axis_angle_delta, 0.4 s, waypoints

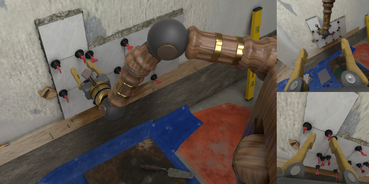R 643 -340 727, 71 -71 0, -70 -70 10, 42. L 378 101 794, 40 -92 -7, -92 -39 -7, 100. Camera 303 345 1373, 15 -68 -72, -98 -20 0

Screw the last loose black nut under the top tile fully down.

right position: 4.5 3.5 -0.4; rotation: -0.28 0.96 0.05 0.4; gripper: 4.5
left position: -0.1 -0.1 0.1; rotation: 0.02 -0.93 0.36 0.1
